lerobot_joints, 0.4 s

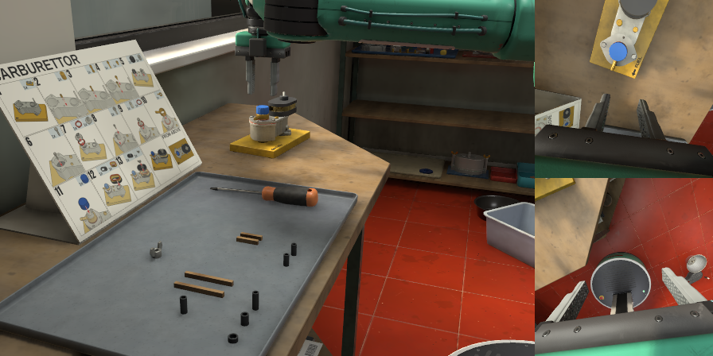R joints 103 37 -85 114 -75 97 -101, 487 -118 258, 0 0 -100, 0 -100 0, 110. L joints 93 33 -91 81 92 -91 -24, 685 193 161, 1 0 -100, -95 -32 -1, 41. Torso joints 560. Base. Camera -62 1171 404, 56 -75 -34, -80 -60 1
{"right_j1.pos": 103.3, "right_j2.pos": 36.8, "right_j3.pos": -85.2, "right_j4.pos": 114.4, "right_j5.pos": -75.0, "right_j6.pos": 97.1, "right_j7.pos": -101.0, "right_grip.pos": 100, "left_j1.pos": 93.5, "left_j2.pos": 33.3, "left_j3.pos": -90.7, "left_j4.pos": 80.9, "left_j5.pos": 92.2, "left_j6.pos": -91.2, "left_j7.pos": -23.6, "left_grip.pos": 37, "t1.pos": 559.6, "forward.pos": 0.0, "left.pos": 0.0, "turn_left.pos": 0.0}

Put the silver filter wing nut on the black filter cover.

{"right_j1.pos": 103.5, "right_j2.pos": 36.7, "right_j3.pos": -85.0, "right_j4.pos": 114.1, "right_j5.pos": -74.8, "right_j6.pos": 97.3, "right_j7.pos": -101.1, "right_grip.pos": 100, "left_j1.pos": 93.0, "left_j2.pos": 45.7, "left_j3.pos": -90.8, "left_j4.pos": 88.4, "left_j5.pos": 92.0, "left_j6.pos": -91.3, "left_j7.pos": -11.5, "left_grip.pos": 37, "t1.pos": 557.4, "forward.pos": -0.1, "left.pos": 0.0, "turn_left.pos": 0.0}
